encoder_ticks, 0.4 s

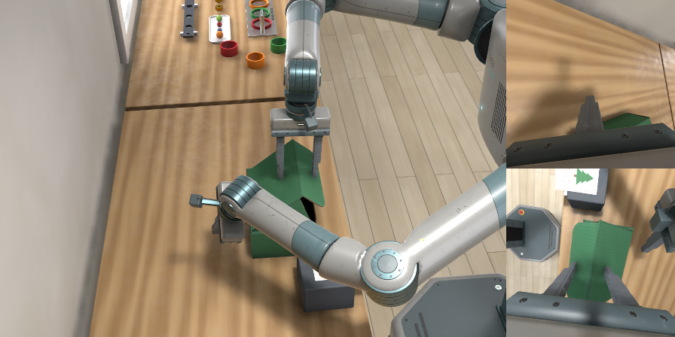R joints 102 16 -100 101 -83 81 -6, 571 0 159, 4 0 -100, 100 0 4, 68. L joints 67 27 -67 77 -100 64 47, 767 62 51, 25 -52 -82, 2 -84 54, 0. Torso joints 669. Base. Camera 692 1302 1227, -1 -78 -63, -100 5 -5
3205,2232,912,3198,1104,2973,1976,68,2807,2357,1290,2925,907,2772,2585,0,669,0,0,2048

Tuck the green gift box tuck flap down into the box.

3205,2232,911,3200,1101,2972,1979,68,2821,2284,1292,2874,1024,2870,2541,0,669,0,0,2048
